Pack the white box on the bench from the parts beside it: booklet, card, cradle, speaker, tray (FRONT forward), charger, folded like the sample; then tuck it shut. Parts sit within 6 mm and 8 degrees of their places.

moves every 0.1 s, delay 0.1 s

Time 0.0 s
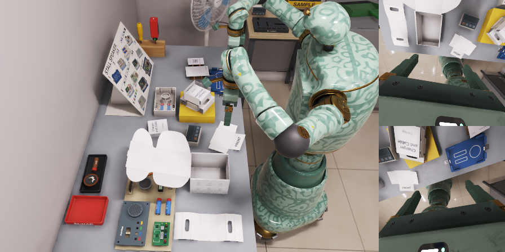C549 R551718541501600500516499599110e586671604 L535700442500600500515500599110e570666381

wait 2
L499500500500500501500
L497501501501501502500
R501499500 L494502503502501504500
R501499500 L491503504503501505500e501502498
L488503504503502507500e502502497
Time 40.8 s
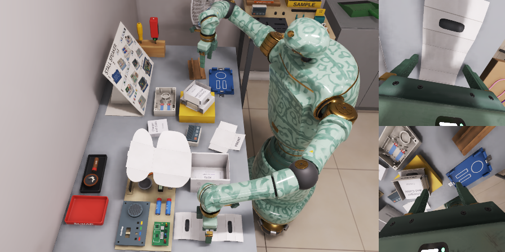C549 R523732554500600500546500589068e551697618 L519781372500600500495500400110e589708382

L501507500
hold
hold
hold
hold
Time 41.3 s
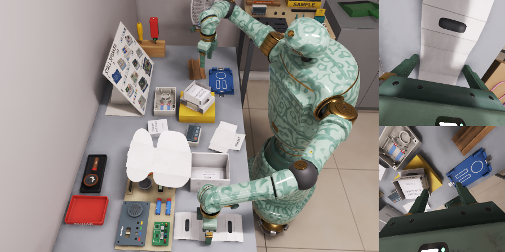C549 R523732554500600500546500589068e551697618 L519782372500600500495500400110e589709382

hold
L501503500500500500496
hold
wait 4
L500503500500500500495
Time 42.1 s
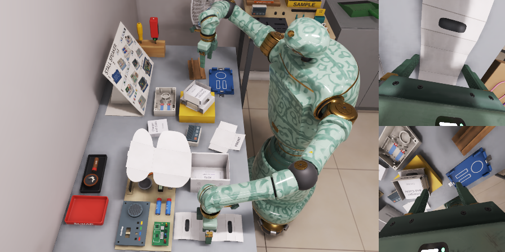C549 R523732554500600500546500589068e551697618 L519782372500600500495500400107e589709382

hold
hold
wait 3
L501488500
L501473500
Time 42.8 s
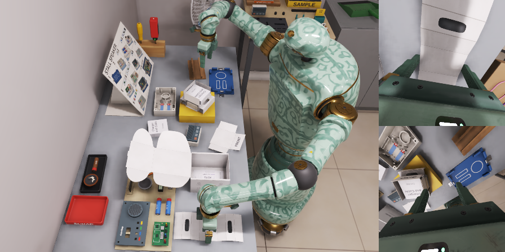C549 R523732554500600500546500589068e551697618 L519782372500600500495500400104e589708382

L501458500
L502452501
L503449502
L505450504
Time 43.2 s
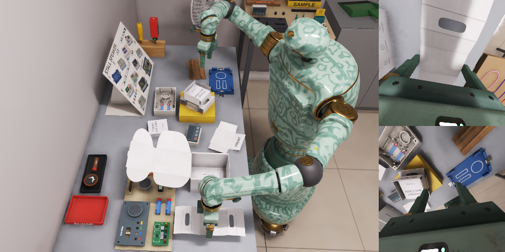C549 R523732554500600500546500589068e551697618 L519767372499600500495499400104e591701381

L510451508
L516453514
L522457520501499499500
L524461522
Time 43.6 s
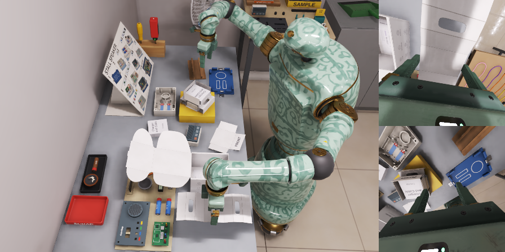C549 R523732554500600500546500589068e551697618 L523746375499600499495499400104e596690380

L520468518
L513474512
L506485506
hold
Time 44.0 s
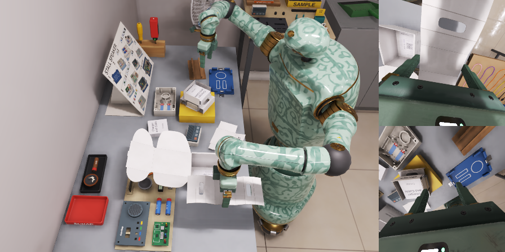C549 R523732554500600500546500589068e551697618 L531732383499600500496500400104e604682378

hold
hold
hold
hold
hold
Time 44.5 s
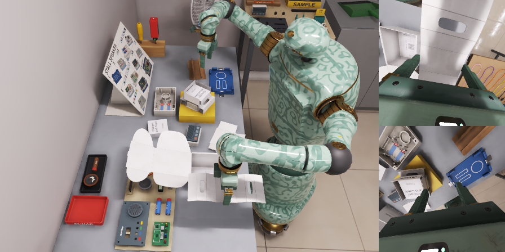C549 R523732554500600500546500589068e551697618 L531731383500600500496500400104e604681378

L503501519500500497500
L506503539499500493500
L507503549499500492500e485492512
L507503548500500492500e484493513
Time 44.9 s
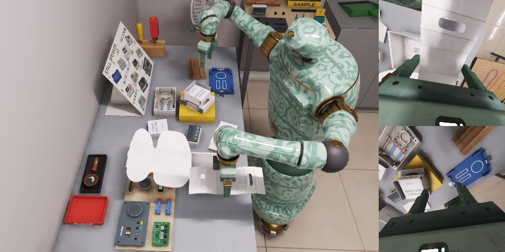C549 R523732554500600500546500589068e551697618 L533732396507600499496500400104e600680381

L507504546500500492500e481494515
L507504546500501491500
L507504547500500491500
L506506544500500491500
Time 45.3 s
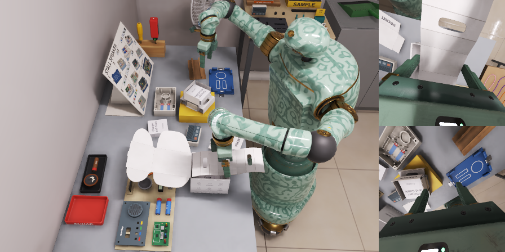C549 R523732554500600500546500589068e551697618 L535733413518598499496500400104e594678386

L504517528500500489500
L502529510500500487500
L501536500500500486500
L499534499500500487500
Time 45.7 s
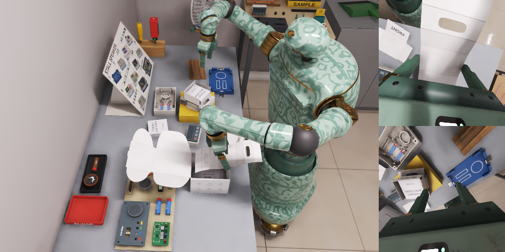C549 R523732554500600500546500589068e551697618 L537742423535594498496500400104e584680393

L494525500500500492500
L489514501500500499500
L486497500500500508500
L486484500500500514500
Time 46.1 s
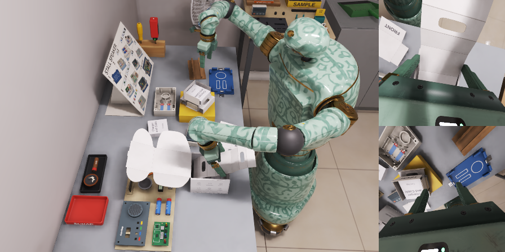C549 R523732554500600500546500589068e551697618 L532751423540592498496500400104e577687399

L486477500501500518500
L485477501501500518500
L479480501501500516500
L472482501500500514500
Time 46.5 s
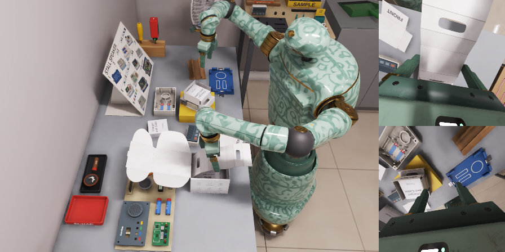C549 R523732554500600500546500589068e551697618 L527743423519598499496500400104e582683395

L470484501500500512500
L472483501501500512500
L487483500501500515500
L501484500501500519500
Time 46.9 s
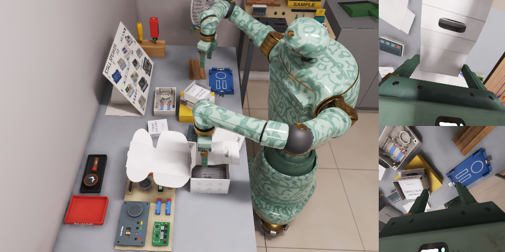C549 R523732554500600500546500589068e551697618 L515736424501600500496500400104e581682396

L504493500501500521500
L498503500501500521500
L494510501501500520500
L494511501501500520500
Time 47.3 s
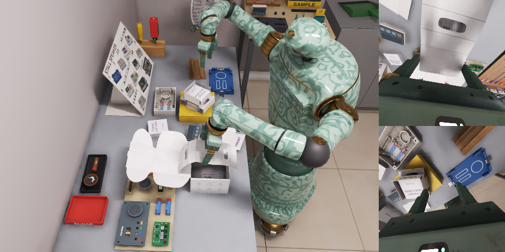C549 R523732554500600500546500589068e551697618 L514735424468595501496500400104e593685383

L495511501501500520500
L495510500501500520500
L494510500501500520500
L497510501501500518500
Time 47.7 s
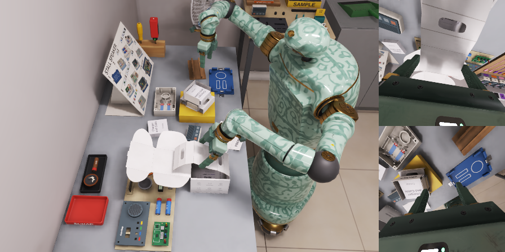C549 R523732554500600500546500589068e551697618 L512739424445584502496500400104e598691378

L509508501501500507500
L521506500500500495500
L526505499499500488500
L526504499499500486500
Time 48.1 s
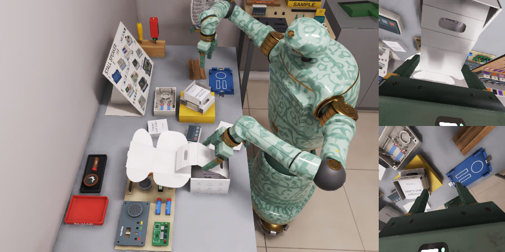C549 R523732554500600500546500589068e551697618 L517742424441580503496500400104e603696374

L521498499499500483500
L517492499499500480500
L514488499499500479500
L514487500499500479500e487477515
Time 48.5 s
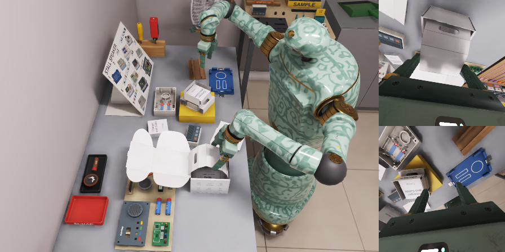C549 R523732554500600500546500589068e551697618 L525741423462593502496500400104e602691376

L514487500499500480500
L513490500499500480500
L506509500500500480500
L497528500500500482500
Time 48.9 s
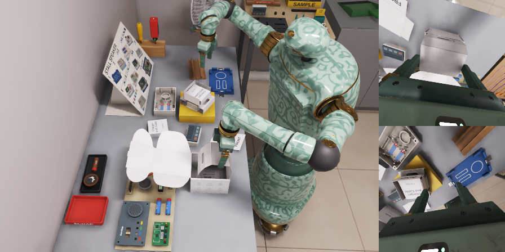C549 R524732554500600500546500589068e551697618 L530738423495600501496501400104e594683384

L488535500
L482531501499500499500
L480527501499500503500
L481524501500500504500
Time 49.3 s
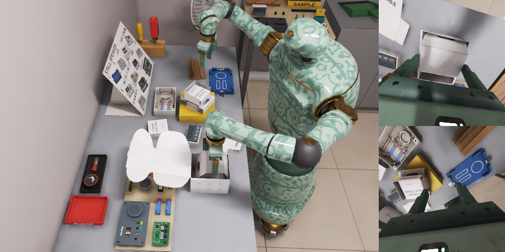C549 R523732554500600500546500589068e551697618 L525751424503600500496500400104e587687387

L487515500
L495505500
hold
hold
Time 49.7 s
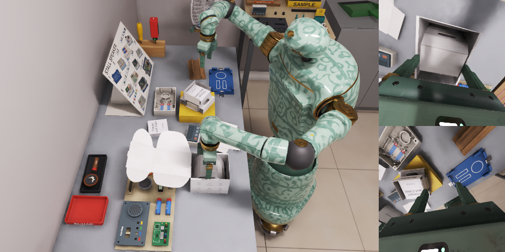C549 R523732554500600500546500589068e551697618 L520756424500600500496500400104e584692389

L501499500500500501506
hold
L501499500500500500500
hold
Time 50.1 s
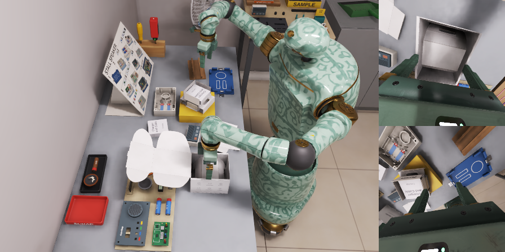C549 R523732554500600500546500589068e551697618 L520756424499600500496500400110e584692389

L501499500500497500500
L503496500500478500500
L505493500500458500460
L504495500500448500460
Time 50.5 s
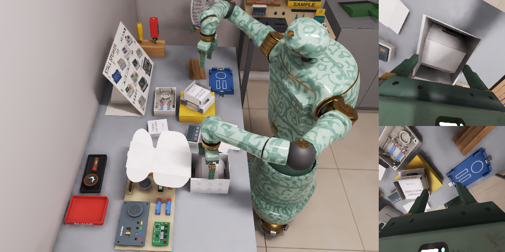C549 R523732554500600500546500589068e551697618 L521755424500600501517501401110e584692389

L502498500500446500460
L500499500500446499469
L500500500500446499500
L500501500500446500500
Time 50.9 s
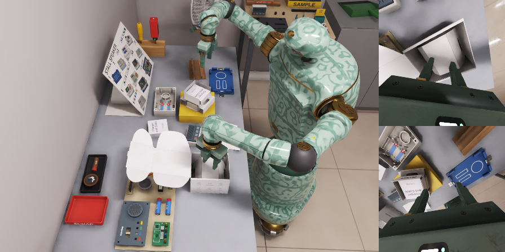C549 R523732554500600500546500589068e551697618 L521754424500600501581500442039e585693388

L501505500499450500500
L500513500500468500500
L500522500500488500500
L499527500
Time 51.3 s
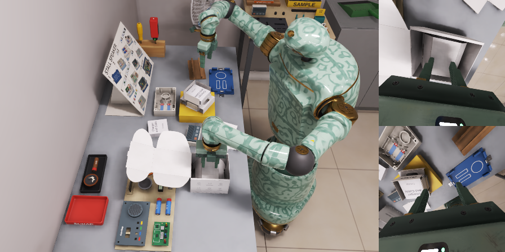C549 R523732554500600500546500589068e551697618 L521760424500600500600500496039e584698387

L499528500
L501530500
L502531501
L502529500
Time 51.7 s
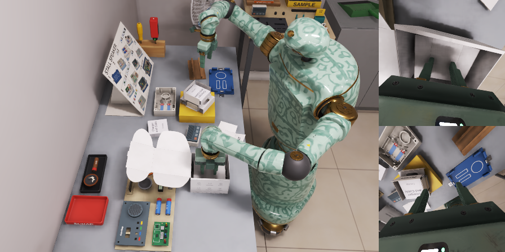C549 R523732554500600500546500589068e551697618 L521771424500600500600500496039e583703387

L501524500
L501516500
L501509501
L500504500
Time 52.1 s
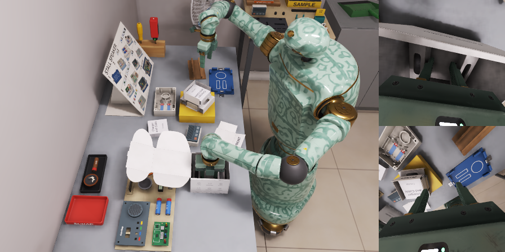C549 R523732554500600500546500589068e551697618 L521780424500600500600500496039e583709387

L500501500
hold
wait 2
L500499500
L500498500500500500503
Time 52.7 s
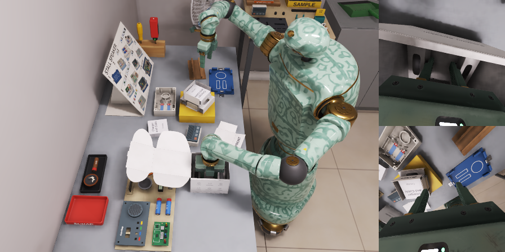C549 R523732554500600500546500589068e551697618 L521780424500600500600500495039e583710387

hold
L501498500500500500509
hold
hold
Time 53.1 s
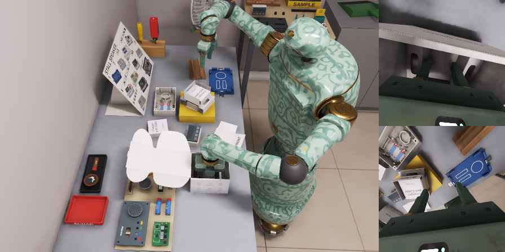C549 R523732554500600500546500589068e551697618 L521780424500600500600500496046e583710387

hold
hold
hold
hold
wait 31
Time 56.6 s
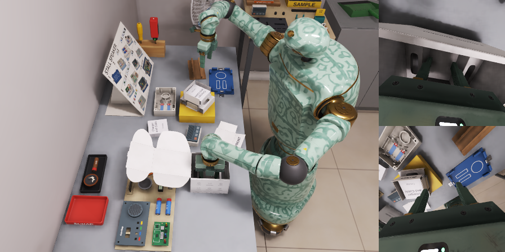C549 R523732554500600500546500589068e551697618 L521780424500600500600500496047e583709387

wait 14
L500500501500500500490
L500500501500500500490
L500500500500500500490
L501499500500500500491
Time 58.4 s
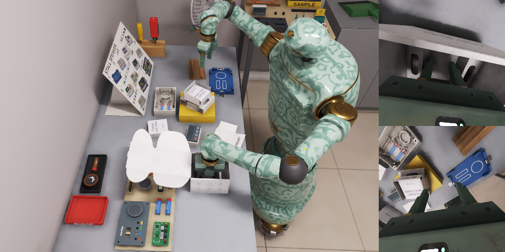C549 R523732554500600500546500589068e551697618 L521780424500600500600500496037e583710387

L501499500
hold
hold
hold
L500485500
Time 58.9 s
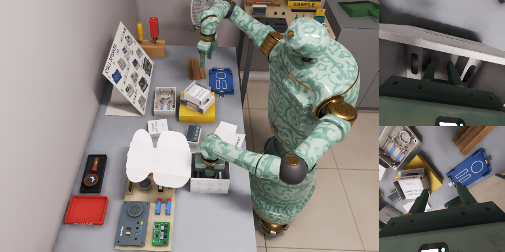C549 R523732554500600500546500589068e551697618 L521780424500600500600500496028e583709387

L500468500
L501452500e504471499
L502445500e505466500
L501443500
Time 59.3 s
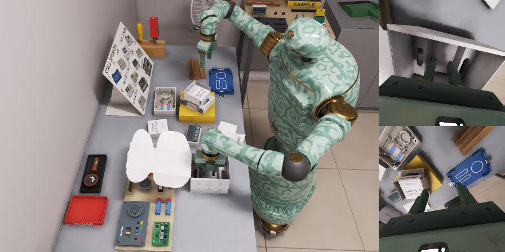C549 R523732554500600500546500589068e551697618 L521768424500600500600500495028e584703387

L500448501500502500500
L498462507500508500500
L497477513500515500540
L496489515500521500540
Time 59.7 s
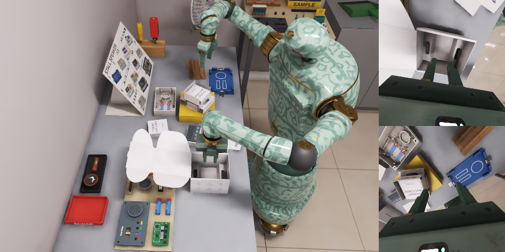C549 R523732554500600500546500589068e551697618 L521747425499600500600501491028e585691388

L497495514500526500531
L498499513501529499500
L497499513501531500500
L496499515501531500500
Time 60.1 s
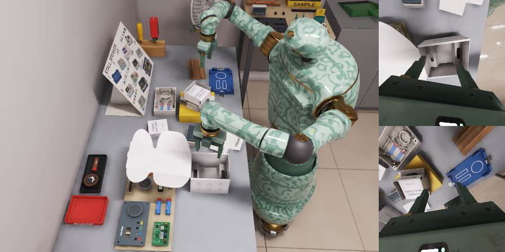C549 R523732554500600500546500589068e551697618 L520744431500600501590500456076e582688392

L496499516500531500500
L495500518500531501500
L495500519501531501500
L495499519501531500500
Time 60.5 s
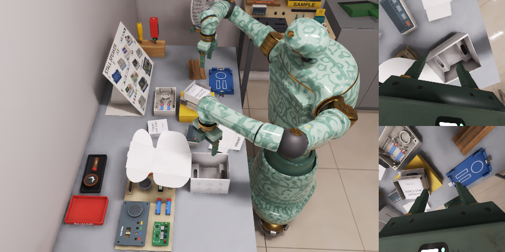C549 R523732554500600500546500589068e551697618 L517744439500600501557501418076e577687398

L496499518500531500500
L496499518500531500500
L495499518501531500500
L495500519501531500500
